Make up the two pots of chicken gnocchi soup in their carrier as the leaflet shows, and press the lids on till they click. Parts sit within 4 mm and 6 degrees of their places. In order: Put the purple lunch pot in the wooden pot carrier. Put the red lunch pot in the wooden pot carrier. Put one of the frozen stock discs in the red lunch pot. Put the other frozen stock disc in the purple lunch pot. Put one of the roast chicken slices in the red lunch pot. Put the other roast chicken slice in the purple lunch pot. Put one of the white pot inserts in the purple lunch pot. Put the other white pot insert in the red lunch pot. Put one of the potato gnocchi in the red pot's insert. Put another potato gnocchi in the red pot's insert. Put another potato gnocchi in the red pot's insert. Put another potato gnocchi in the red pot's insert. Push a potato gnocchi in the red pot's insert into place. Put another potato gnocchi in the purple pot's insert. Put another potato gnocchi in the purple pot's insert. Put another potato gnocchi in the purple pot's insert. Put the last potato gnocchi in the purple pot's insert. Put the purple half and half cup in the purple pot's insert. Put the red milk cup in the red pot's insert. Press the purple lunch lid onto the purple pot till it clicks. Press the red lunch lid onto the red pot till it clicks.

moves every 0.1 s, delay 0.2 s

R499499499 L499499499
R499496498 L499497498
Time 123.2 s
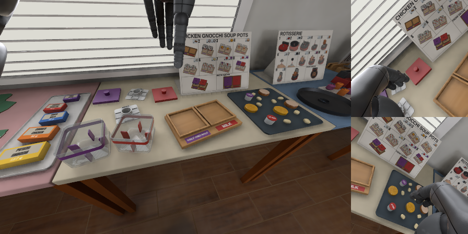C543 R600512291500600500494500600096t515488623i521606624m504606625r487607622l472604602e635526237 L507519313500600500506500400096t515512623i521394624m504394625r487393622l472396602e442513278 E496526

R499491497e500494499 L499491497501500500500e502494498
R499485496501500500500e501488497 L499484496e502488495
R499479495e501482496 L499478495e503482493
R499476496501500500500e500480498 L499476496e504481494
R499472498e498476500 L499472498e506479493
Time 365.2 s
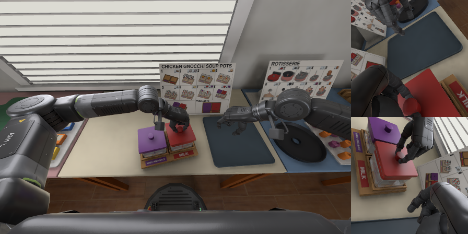C552 R561609313500600500413500550031t515515625i515578625m507544574r490540566l479539560e641555252 L511619320504600495403502476009t516470624i515438625m506455563r490457556l478458551e409569301 E499550

hold
L499502499
L499506499
L499509499
L499511499
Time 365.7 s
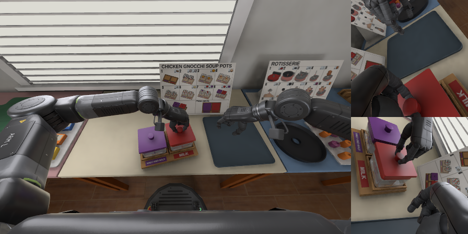C552 R561609313500600500413500550031t515515625i515578625m507544574r490540566l479539560e641555252 L511619320504600495403503476009t516470624i515438625m506455562r490457556l478458551e410570301 E499550

L499512499
L499510500
L499506500
L499501500
L499496500
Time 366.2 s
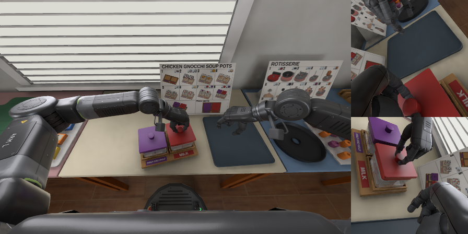C552 R561609313500600500413500550031t515515625i515578625m507544574r490540566l479539560e641555253 L512620320504600495403502476009t516470624i515438625m506455562r490457556l478458551e410570302 E499550

L499492499
L499492499
hold
hold
hold
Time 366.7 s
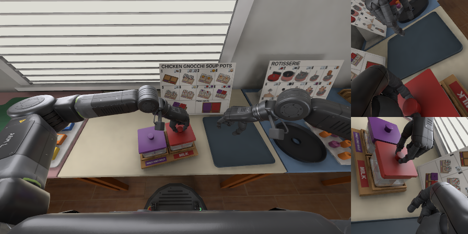C552 R561609313500600500413500550031t515515625i515578625m507544574r490540566l479539560e641555252 L511618320504600495403502476009t515470624i515438625m506455562r490457556l478458551e410569301 E499550

L499501500
L499503500
L499504500
L499502500
hold
hold
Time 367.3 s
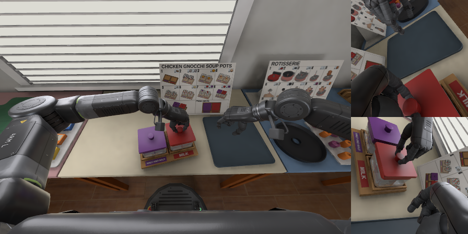C552 R561609313500600500413500550031t515515625i515578625m507544574r490540566l479539560e641555252 L512619320504600495403502476009t515470624i515438625m506455562r490457556l478458551e410570301 E499550

L499500500
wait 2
Lt501487496i502514495
L499500500500501500500t501500500i500501500
Lt500501500i500499500
Lt500501500i500498500
Lt500501500i500498500
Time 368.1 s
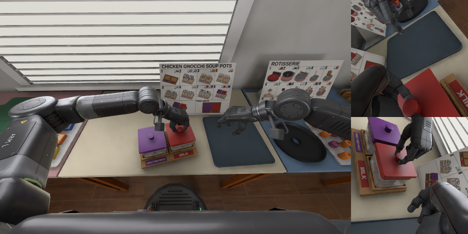C552 R561609313500600500413500550031t515515625i515578625m507544574r490540566l479539560e641555252 L511619320504600495403503477011t516472624i515437625m506455562r490457556l478458551e410570301 E499550

L499498499t500502500i500498500
L498487499t499509500i500491500m500501504r500502503l500502503e499489501
L496473499500499500500t499512500i500490500r500503504l500501503
L488461499t499509500i500491500m500500506r500502506l501502506
L479458499t500503500i500496500m500500506r500500504l501501504
L467460499t500499501m500500506r500500503
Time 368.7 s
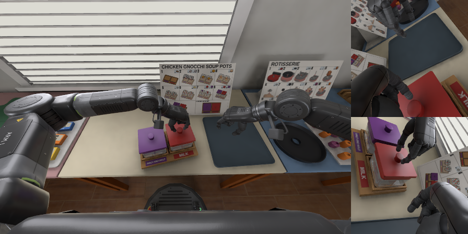C552 R561609313500600500413500550031t515515625i515578625m507544574r490540566l479539560e641555252 L510613320503600495403502476025t515482624i515427625m506456566r490459559l478459553e408565301 E499550

L458468499m500500505r500500502l500500502
L452477499m500500503r500500502
L450483499t500499500r500500502l500500502
L450487499r500500502e467494467
L454490499e471494468
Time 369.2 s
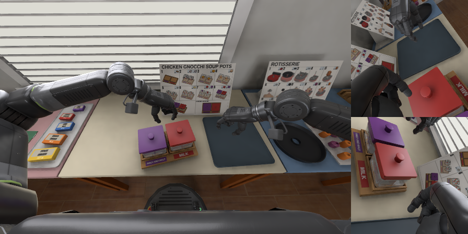C552 R561609313500600500413500550031t515515625i515578625m507544574r490540566l479539560e641555252 L491597320504600495403503476027t515482625i515424625m506456574r490459564l478460558e392558289 E499550

L462493499l501500501
L472495500
L485497500
hold
hold
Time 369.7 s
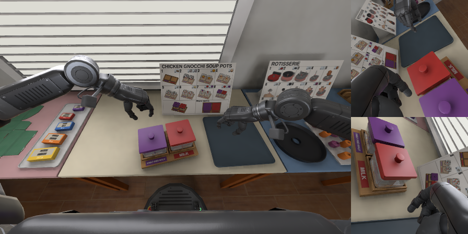C552 R561608313500600500413500550031t515515625i515578625m507544574r490540566l479539560e641555252 L472592320504600495403503476026t515482625i515424625m506456574r490460566l479461559e382556277 E499550

L500500500
hold
hold
hold
hold
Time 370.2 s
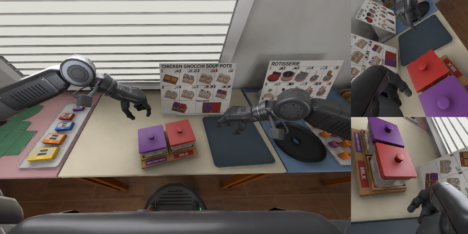C552 R561609313500600500413500550031t515515625i515578625m507544574r490540566l479539560e641555252 L472592320504600495403502476026t515482625i515424625m506456574r490460566l479461559e382556277 E499550

hold
hold
hold
hold
hold
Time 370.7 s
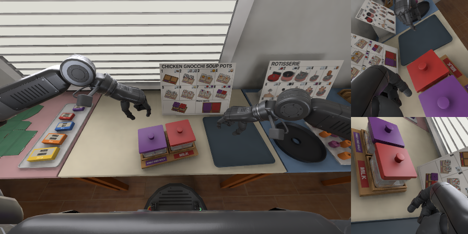C552 R561609313500600500413500550031t515515625i515578625m507544574r490540566l479539560e641555252 L472592320504600495403502476026t515482625i515424625m506456574r490460566l479461559e382556277 E499550

done
